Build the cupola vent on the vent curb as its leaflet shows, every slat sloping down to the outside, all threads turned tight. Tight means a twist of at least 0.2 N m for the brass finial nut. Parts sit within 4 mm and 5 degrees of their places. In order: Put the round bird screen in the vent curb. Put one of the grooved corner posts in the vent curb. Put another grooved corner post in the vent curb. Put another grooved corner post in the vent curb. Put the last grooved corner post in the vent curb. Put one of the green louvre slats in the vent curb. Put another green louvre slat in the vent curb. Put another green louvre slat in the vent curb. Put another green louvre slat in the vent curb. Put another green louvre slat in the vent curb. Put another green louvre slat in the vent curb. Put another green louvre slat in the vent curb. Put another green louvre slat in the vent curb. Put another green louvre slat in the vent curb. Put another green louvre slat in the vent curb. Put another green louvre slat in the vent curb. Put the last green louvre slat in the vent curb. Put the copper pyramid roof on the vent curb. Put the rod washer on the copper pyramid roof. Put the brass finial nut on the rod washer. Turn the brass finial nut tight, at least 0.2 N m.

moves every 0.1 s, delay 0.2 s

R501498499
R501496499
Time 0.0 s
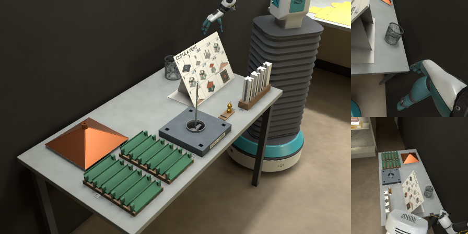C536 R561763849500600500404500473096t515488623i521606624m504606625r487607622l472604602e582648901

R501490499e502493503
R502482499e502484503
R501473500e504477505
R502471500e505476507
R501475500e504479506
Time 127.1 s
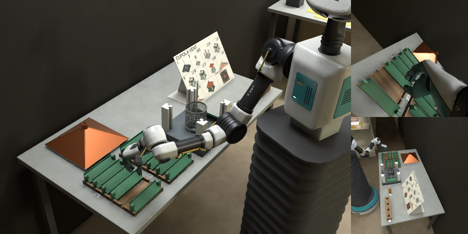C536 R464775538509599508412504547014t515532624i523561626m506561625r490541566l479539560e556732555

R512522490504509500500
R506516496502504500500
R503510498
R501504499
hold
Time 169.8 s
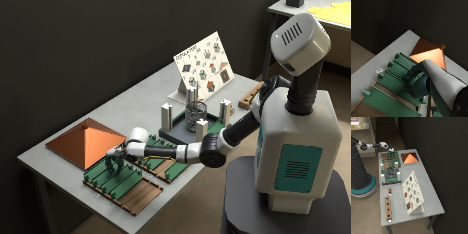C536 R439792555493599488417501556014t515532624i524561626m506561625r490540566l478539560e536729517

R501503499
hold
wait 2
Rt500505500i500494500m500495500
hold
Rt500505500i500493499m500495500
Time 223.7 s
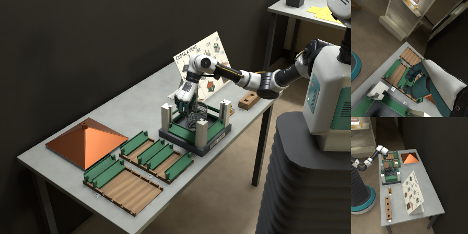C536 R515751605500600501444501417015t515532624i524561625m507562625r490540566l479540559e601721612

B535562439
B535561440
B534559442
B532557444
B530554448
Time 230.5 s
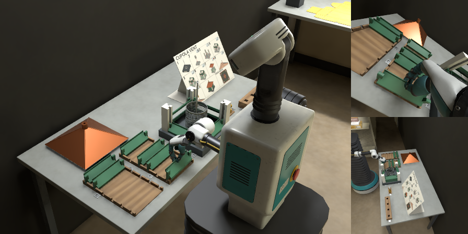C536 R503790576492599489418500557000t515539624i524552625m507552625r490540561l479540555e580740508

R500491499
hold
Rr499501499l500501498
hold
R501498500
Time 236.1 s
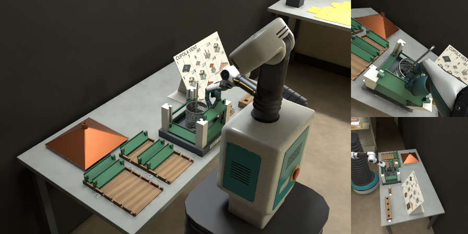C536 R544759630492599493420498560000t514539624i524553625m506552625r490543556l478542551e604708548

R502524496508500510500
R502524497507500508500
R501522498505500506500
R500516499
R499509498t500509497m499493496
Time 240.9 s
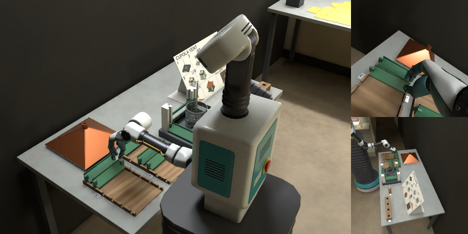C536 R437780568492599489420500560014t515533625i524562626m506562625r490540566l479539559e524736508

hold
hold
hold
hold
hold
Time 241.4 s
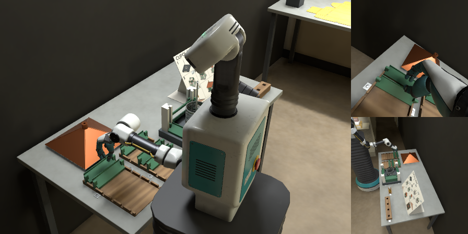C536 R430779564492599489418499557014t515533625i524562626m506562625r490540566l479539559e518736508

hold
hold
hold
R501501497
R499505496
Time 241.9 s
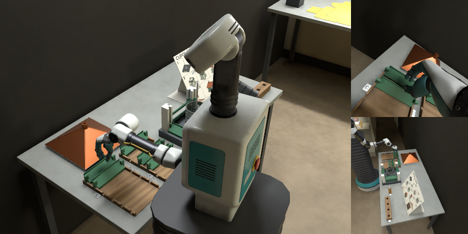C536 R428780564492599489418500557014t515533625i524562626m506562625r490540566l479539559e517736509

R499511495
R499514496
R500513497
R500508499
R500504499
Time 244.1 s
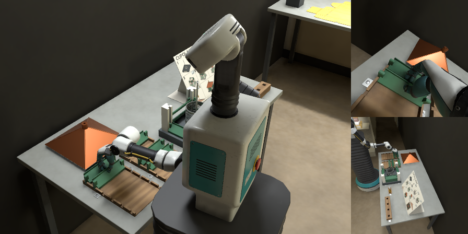C536 R429795563492599489417500556010t515535625i524559626m506559626r490540566l479539559e516736508

Rt500505500i500494500m500495500
R500495499t500503499i500498499m500495499
R500490499t500506498i499496498m500499499
R500482499t501512496i498495498m500498498r500500498l500500498
R500475498t501515494i498493497m500497497r500500497l501500497
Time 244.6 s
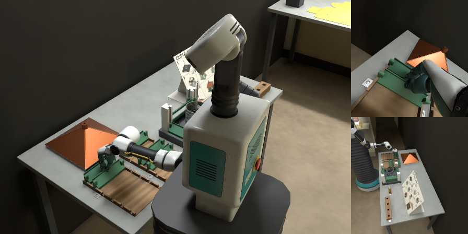C536 R429794563492599489417500556000t515539626i524554626m506553626r490540566l479539559e516736508

R500475498t501514495
R500479499m499494497r500500497l501501497
R500487499r500500497
Rl500500498
Rt502513496i499493498r500500497l500500498
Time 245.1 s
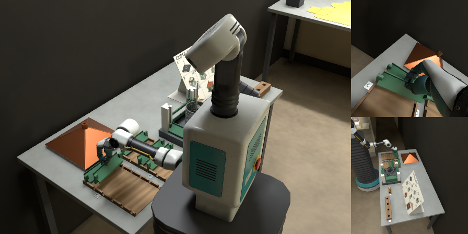C536 R429784563492599489417500556000t515541624i524553625m506555625r490540562l479540556e517736508

hold
Rr500500497l500501498
R504496502499502500500
R510494508499505499500
R521490518499511498500t502513495r499501498l500501499
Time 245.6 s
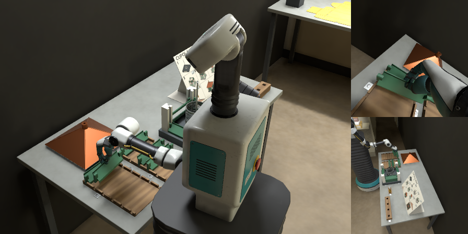C536 R429784563492599489417500556000t515541625i524553626m506555625r491540559l479540553e517736508

R532485528498517497500
R542480535498522496500
R546477537498524495500r500502499l500501499
R549475538499526495500
R549475537499527496500
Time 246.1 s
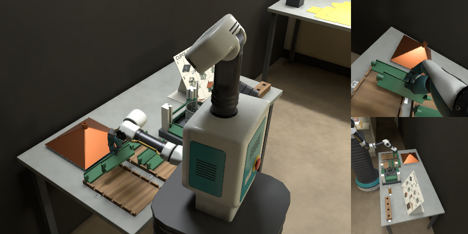C536 R444777576493599487436505577000t515541625i524553626m506555625r490541557l478541551e527737516

R549474536500528496500
R549474535500528497500
R550473535500528497500
R551473534500529497500
R551473533500529497500
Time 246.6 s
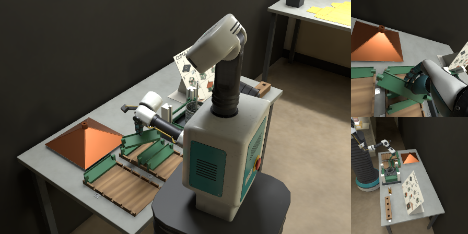C536 R466766594493599489475509596000t515541625i524553626m506555625r490543556l478542551e538736527

R551473533501529498500
R552472533501530498500
R551472531501530498500
R548474529502528499500
R545478526503526499500
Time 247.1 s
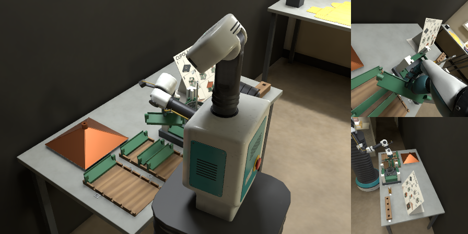C536 R496752614492599494532508594000t515541625i524553626m506555625r490543556l478542551e556723548

R535488520502520499500
R522500511501513499500
R511508505501507499500
R504509501t503513495i498493497
R500506499
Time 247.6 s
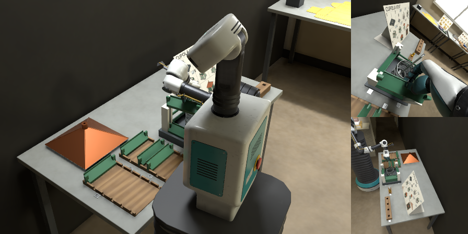C536 R514746624492600500564505577000t515541625i524553626m506555625r490543556l478542551e564714555

R499503499
hold
hold
hold
hold
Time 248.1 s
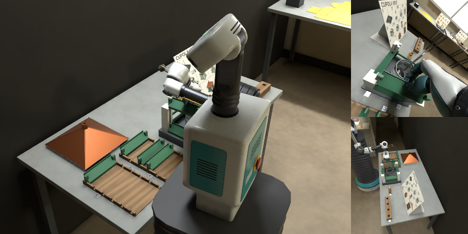C536 R514749625492600501564504576000t515541624i524553626m506554625r490543556l478542551e563716554

hold
R499498498
hold
R499498499
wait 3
R500500500500501500500
R500502502499501499500
R499505501
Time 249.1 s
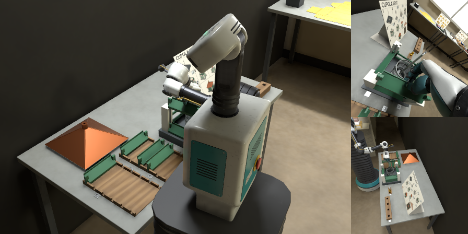C536 R514749625492600501564504576000t515541624i524553626m506554625r490543556l478542551e563716553

R499506500
R498505500
R497503501501501500500
R498502500502500502500
R500503499502500503500
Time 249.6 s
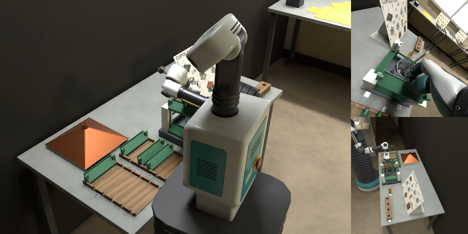C536 R514753626493600500565505576000t515541624i524553626m506554625r490543556l478542551e559718552

R502503498502500503500
R502503497503500503500
R503502497502500503500
R502500497501500502500
hold
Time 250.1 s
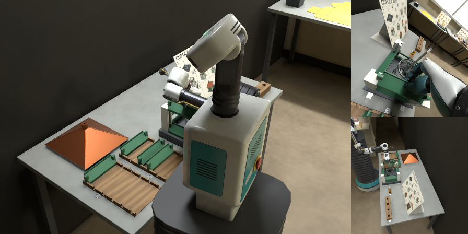C536 R514755626489599504565504576000t515541624i524553626m506554625r490543556l478542551e565717551

hold
hold
R500504499501500500500
R500510498502500499500
R500517497505500497500
R499520497508500494500
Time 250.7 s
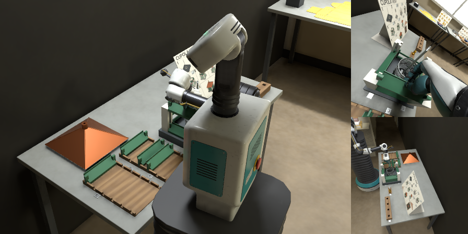C536 R514756626487599505565505576000t515541624i524553626m506554625r490543556l478542551e565717551

R498523497511500492500
R497523496511500492500
R498524497510500493500i498492497m500495498
R499523498507500495500
R499517498504500497500
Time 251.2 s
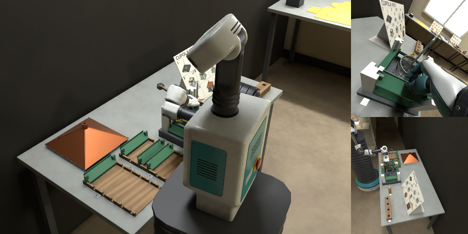C536 R514768625499598520564486575000t515541624i524553626m506555625r490543556l478542551e556729539

R500509499
R500503499
R500501499
hold
hold
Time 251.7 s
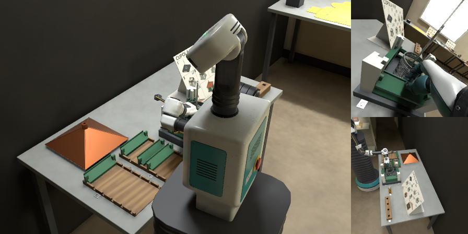C536 R514775625503597524564480574000t515541624i525554626m506555626r490543556l478542551e554731537

Rt502510497i498493497m500495498
Rt501503499i499497499m500498499
R499499498t500499500i500501500m500501500
R498498497t500497500i500503500m500503500
R498494496t500495500i500505500m500505500
R498487496t500491500i500508499m500507499r500500503l500498503
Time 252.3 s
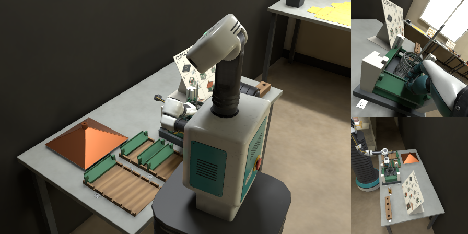C536 R514775625503597524564480574001t515540624i525555626m507556626r490543556l478542551e554731536

R499475498498500502500t500493500i499506499m500505499r500499504l501497505
R499465499496499503500t500496500i499503500m500502500r500498507l500499503
R494462497493496504500i499500500m500499500r500499504l501499505
R485468493491492504500r500501504
R470483486490485503500i500499500r500500502l501499504
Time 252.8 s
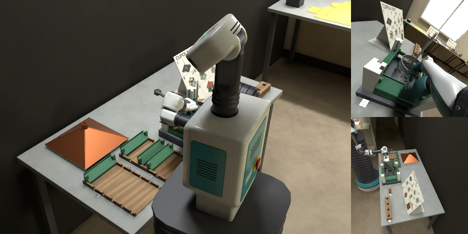C536 R513767624500598522564483575016t515532624i524563625m507563625r490541560l478540555e557729539

R457497480491478501500r500500502l500500502
R447508475492472499500
R443512473494470499500r500499501l500500501
R442514471495470499500r500499501
R442514470496470499500
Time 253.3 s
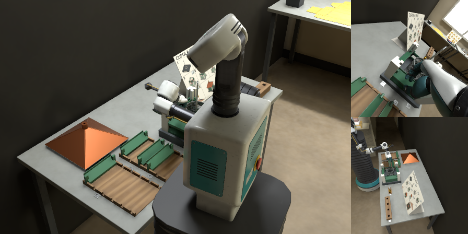C536 R496761616493600505538498593015t515532624i524562626m507562625r490541565l479539559e551729539

R443513470497470500500r500500501
R444513470498470501500
R443513469498471501500
R443513468499471502500
R445512468499472503500
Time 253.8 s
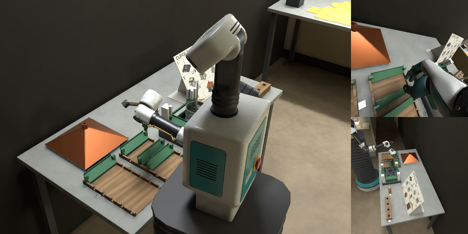C536 R463769599495600494480505598015t515532624i524562626m507562625r490540566l479539560e529735526

R445513466499472503500
R446512466500473503500
R446512465500474504500
R451513467500477505500
R459514471500480505500
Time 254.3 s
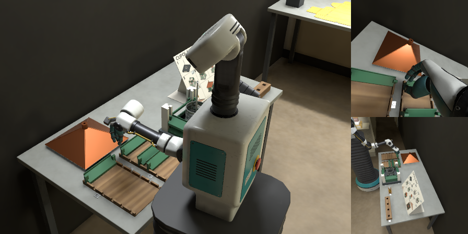C536 R437776584496599490439505579015t515532624i524562626m507562625r490541566l479539560e516732519

R472517479500486504500
R485518489500493503500
R495516495
R500510498
R501505499500500500500
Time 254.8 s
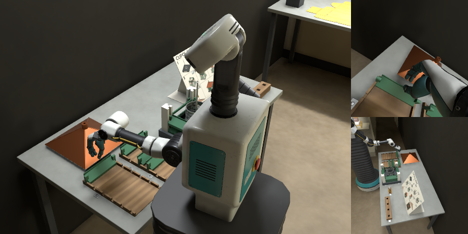C536 R418784572493599488418501557015t515532624i524562626m507562625r490541566l479539560e505728516

hold
R501499499
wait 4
R501498499
hold
hold
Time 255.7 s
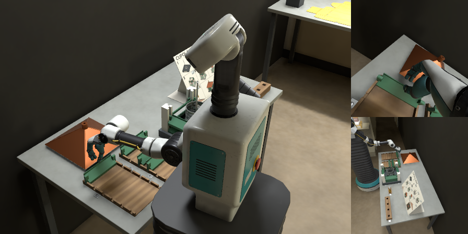C536 R418787572492599488417500556015t515532624i524562626m507562625r490541566l479539560e504727516

hold
R502503498
R503507497
R503512497
R501513498
R500511498
R500507499
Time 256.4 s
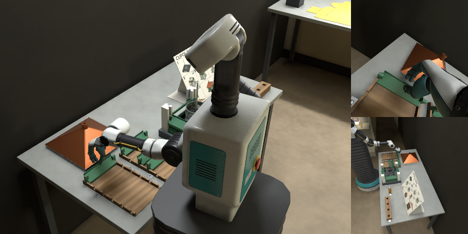C536 R419792571493599488417501556015t515532624i524562626m507562625r490541566l479539560e504727517

hold
hold
hold
Rt500505500i500494500m500495500
hold
Rt500505500i500494500m500495500
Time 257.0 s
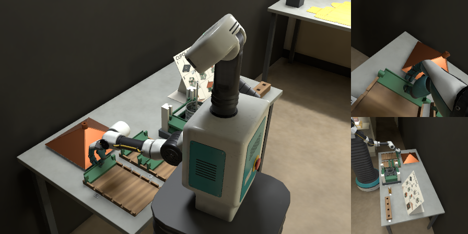C536 R418795571492599488417500556015t515532624i524562626m507562625r490541566l479539560e504727517

Rt499505500i500493500m500495500
Rt499504500m500495500
Rt500505500i500495499m500495500
R501497498t500503499i499496498m499499499
R501493498t501508497i499495498m499498498r500500498l500500498
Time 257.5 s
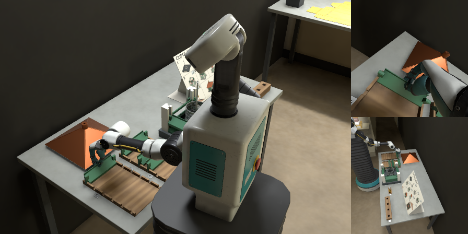C536 R418795571492599488417500556001t515538625i524554627m507554626r490541566l479539560e504727517

R500486498t501512495i498493497m499497497r500500497l501500497
R500477499t501513495
R500474499i498492497m500496498r500500497l501501497
R501477499t502512496m500495498r500500497
R500483499l500500498
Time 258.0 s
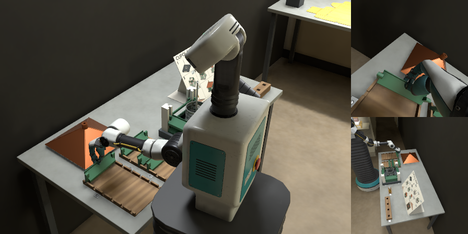C536 R418789571492599488417500556000t515540624i524552626m506554625r490540563l479539557e506728516

Ri498494498r500500497l500500498
R500496499
Rr500501497l500501498
hold
R502498500
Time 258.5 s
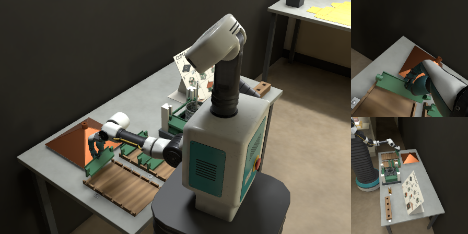C536 R418784571493599488417500556000t515539624i524552626m506554625r490540560l479540554e506728516

R507496504500503500500r499501498l500501498
R514493510499507499500
R526489519499513497500
R537485526498519495500
R545482530497523495500
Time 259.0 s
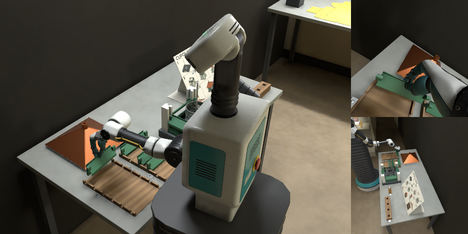C536 R422782574493599488421502562000t515539624i524552626m506554625r490542556l478542551e509730517

R549480532498525495500
R550478532498525496500
R550477531498526496500
R551476530499526496500
R552476528499527496500
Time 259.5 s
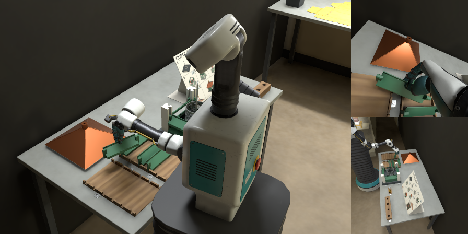C536 R446773590495599486454510588000t515539624i524552626m506553625r490542556l478542551e523733525

R552475527499527497500
R552475526500526497500
R552474526500526497500
R552475525500527497500
R553474526500527497500
